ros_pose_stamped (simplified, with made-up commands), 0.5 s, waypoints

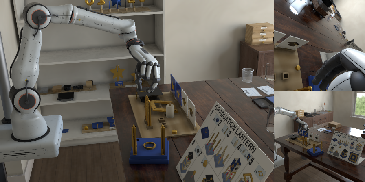R 592 19 199, -19 -26 -95, 71 -70 4, 34, tips 21 39 177, 34 94 178, 9 94 178, -14 57 94, -30 55 84. Base. Camera 405 -1478 778, 9 93 -37, 99 -12 -4
pose: {position: {x: 0.5921, y: 0.0194, z: 0.1986}, orientation: {x: 0.911, y: 0.379, z: -0.140, w: 0.082}}
gripper: {position: 0.0341}
thumb: {thumb_x: 0.0211, thumb_y: 0.0387, thumb_z: 0.1767}
index: {index_x: 0.0338, index_y: 0.0940, index_z: 0.1781}
middle: {middle_x: 0.0091, middle_y: 0.0942, middle_z: 0.1782}
ring: {ring_x: -0.0137, ring_y: 0.0574, ring_z: 0.0936}
little: {little_x: -0.0302, little_y: 0.0554, little_z: 0.0845}
base: {forward: 0.0000, left: 0.0000, turn_left: 0.000}

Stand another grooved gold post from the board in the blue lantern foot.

pose: {position: {x: 0.5981, y: 0.0488, z: 0.1780}, orientation: {x: 0.903, y: 0.386, z: -0.173, w: 0.079}}
gripper: {position: 0.0343}
thumb: {thumb_x: 0.0208, thumb_y: 0.0385, thumb_z: 0.1767}
index: {index_x: 0.0338, index_y: 0.0941, index_z: 0.1780}
middle: {middle_x: 0.0091, middle_y: 0.0942, middle_z: 0.1781}
ring: {ring_x: -0.0138, ring_y: 0.0575, ring_z: 0.0937}
little: {little_x: -0.0299, little_y: 0.0553, little_z: 0.0844}
